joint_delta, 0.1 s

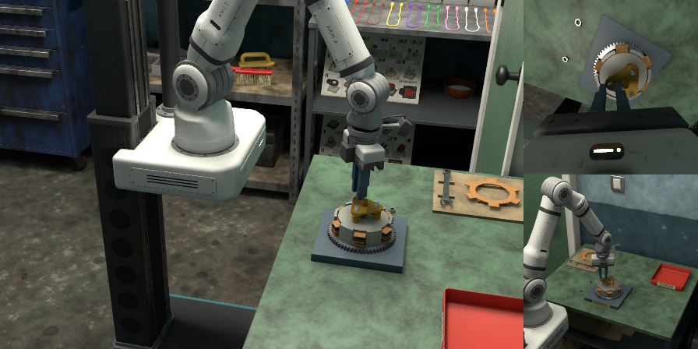R joints 20 22 125 0 33 129, 451 -140 121, 0 1 -100, 51 -86 -1, 16. Torso joints 509. Base. Camera 555 -1464 890, -20 85 -49, 97 24 1

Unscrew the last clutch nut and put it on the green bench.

R498509504493484558500 B500500500
